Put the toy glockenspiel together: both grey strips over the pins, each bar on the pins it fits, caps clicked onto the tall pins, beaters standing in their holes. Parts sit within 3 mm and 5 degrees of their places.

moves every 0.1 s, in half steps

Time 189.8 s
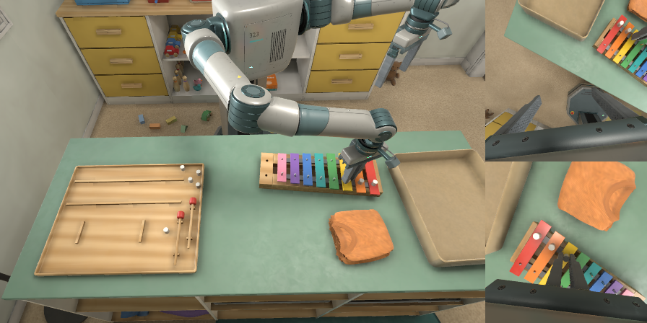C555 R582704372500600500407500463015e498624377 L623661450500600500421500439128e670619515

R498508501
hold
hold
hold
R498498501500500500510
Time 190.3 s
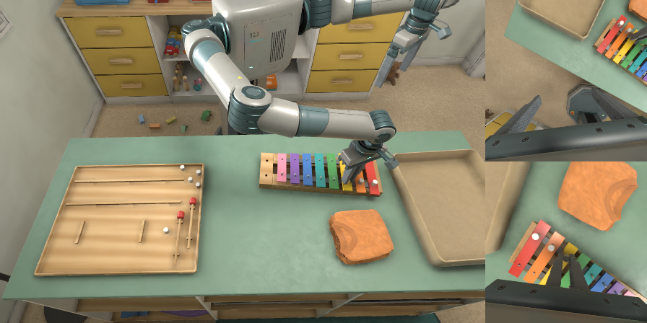C555 R582705372500600500407500463015e498625377 L623661450500600500421500439128e670619515

R498498501500500500507
hold
hold
R498496501
R498486501
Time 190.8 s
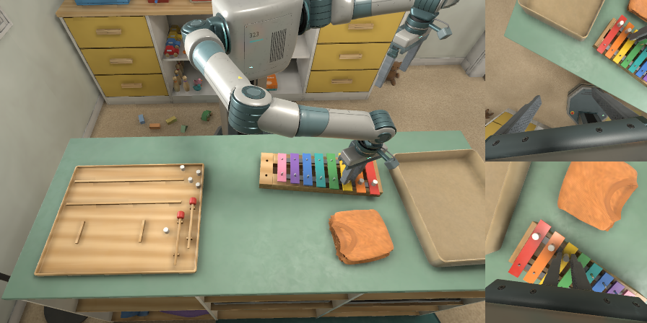C555 R582705372500600500407500463022e498625377 L623661450500600500421500439128e670619515

R496476499
R496470499
R496472499
R498480501
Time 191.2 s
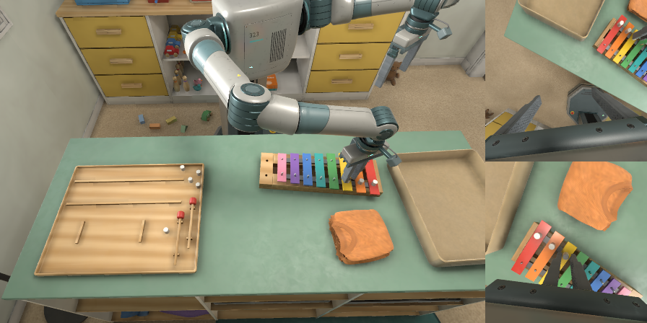C555 R582702372500600500407499463022e497622377 L623661450500600500421500439128e670619515

hold
hold
R498498501501500498478
hold
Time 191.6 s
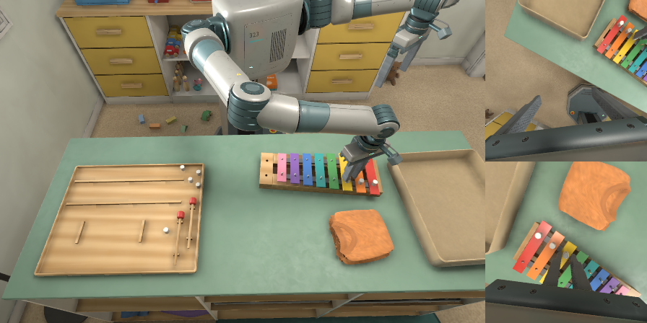C555 R582700372500600500407500463022e497622377 L623661450500600500421500439128e670619515

hold
R498498501500500500500
R498502501
R498510501
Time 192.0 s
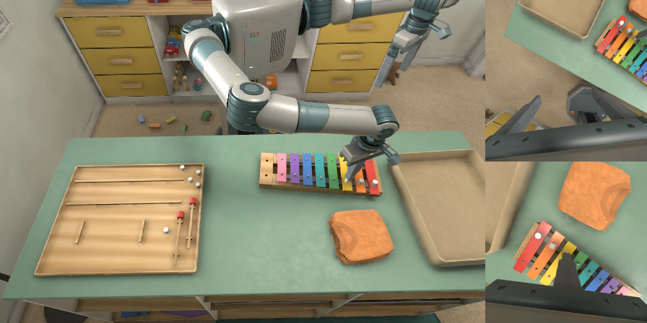C555 R582700372500600500407500463000e497622377 L623661450500600500421500439128e670619515

R498520501
R498526501
R498526501
hold
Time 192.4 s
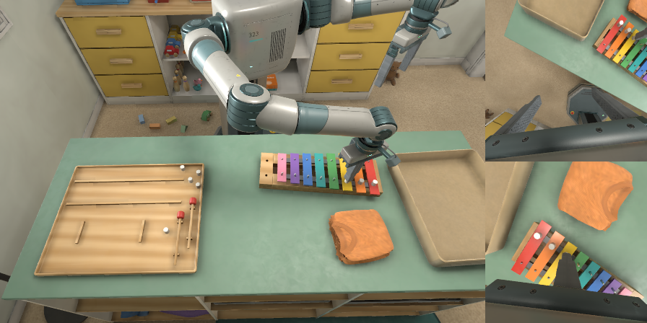C555 R582702372501600499407500463000e497623377 L622660450500600499421500439128e670619515

hold
hold
hold
hold
R496504501
